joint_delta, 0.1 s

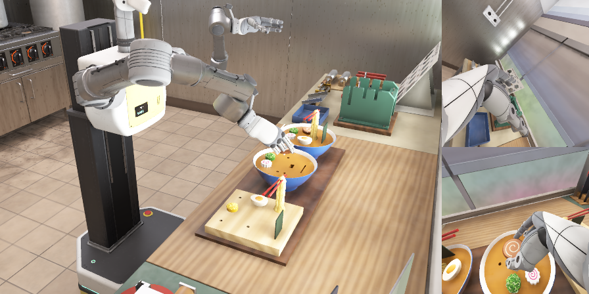R joints 110 47 -104 107 -130 50 -29, 663 -1 155, 28 60 -74, 89 -46 -4, 33, tips 13 16 134, 17 82 135, 7 48 68, -11 47 60. L joints 3 60 71 141 -132 97 -70, 403 522 417, 99 -11 -10, -11 -99 -2, 104, tips 9 10 133, 25 -112 135, 6 -113 135, -11 -113 131. Torso joints 562. Base. Camera 1031 -1149 762, -41 79 -46, 89 46 0

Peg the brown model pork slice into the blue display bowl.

R489447515476488526525485t501521497i502481496m500500500r500500500 L500500500501501500500500 B500500500
